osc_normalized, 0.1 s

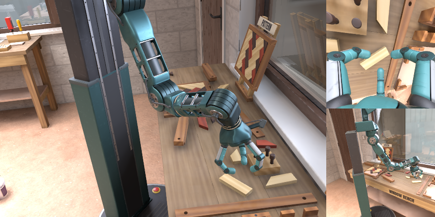R 529 -80 863, 32 -12 -94, 29 -93 21, 52, tips 0 -34 139, 30 17 139, -29 17 138. Base. Camera 779 -756 1479, -54 69 -48, 81 57 -10

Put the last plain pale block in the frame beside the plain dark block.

[0.000, 0.003, 0.000, 0.000, 0.000, 0.000, 0.30, 0.000, 0.000, 0.000, 0.000, 0.000, 0.000, 0.000, 0.000, 0.000, 0.042, 0.000, -0.025]
